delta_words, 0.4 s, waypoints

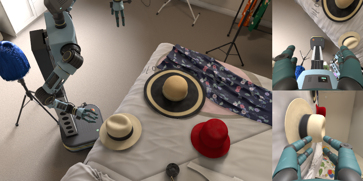R -233 1463 843, 95 6 -31, 6 -100 -2, 27, tips 18 -22 131, 19 22 131, -19 22 131, -19 -22 131. L -81 951 1294, 0 100 0, 32 0 -95, 112, tips 19 66 131, 19 -66 131, -19 -66 131, -19 66 131. Camera 2389, 3 80 60, 100 -4 0

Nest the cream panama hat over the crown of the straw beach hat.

R left 1 down 76 away 2 tipleft 1 open 1t500500500i500500500m500500500r500500500 L right 1 away 1 tipaway 0
